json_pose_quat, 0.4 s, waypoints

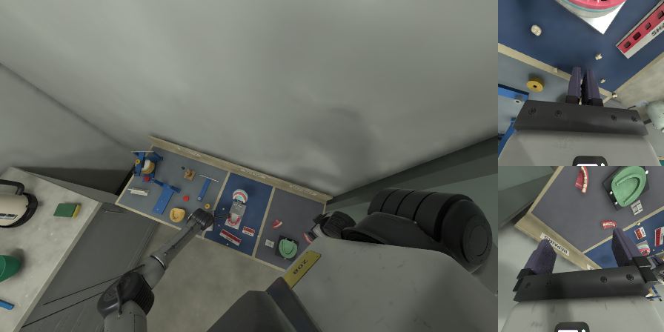R 20 -260 223, 0 0 -100, 0 100 0, 94. L 357 87 33, -4 -5 -100, -76 65 0, 7. Base. Camera 202 -36 961, 27 -23 -94, -65 -76 0
{"right": {"position": [0.020, -0.260, 0.223], "rotation": [0.000, 0.000, 1.000, 0.000], "gripper": 0.094}, "left": {"position": [0.357, 0.087, 0.033], "rotation": [0.030, 0.419, -0.908, 0.016], "gripper": 0.007}, "base": [0.000, 0.000, 0.000]}

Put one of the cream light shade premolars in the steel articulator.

{"right": {"position": [0.020, -0.260, 0.222]}, "left": {"position": [0.316, 0.072, 0.072], "rotation": [0.029, 0.504, -0.863, 0.015], "gripper": 0.000}}
